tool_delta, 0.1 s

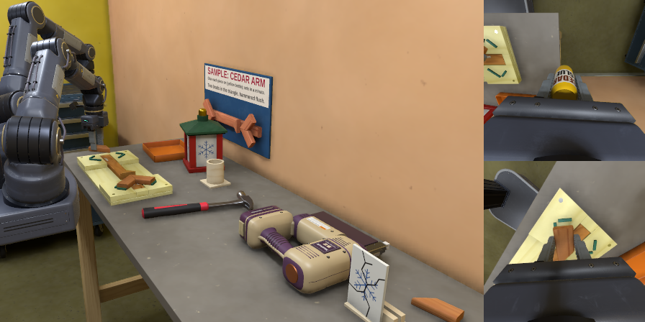R -534 467 1609, 0 100 0, 24 0 97, 37. L -634 369 1844, 0 100 0, -44 0 90, 40. Base. Camera 1411, 0 31 95, 100 -1 0

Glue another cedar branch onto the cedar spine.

R498502514500500500494 L500500500500500500496 B500500500
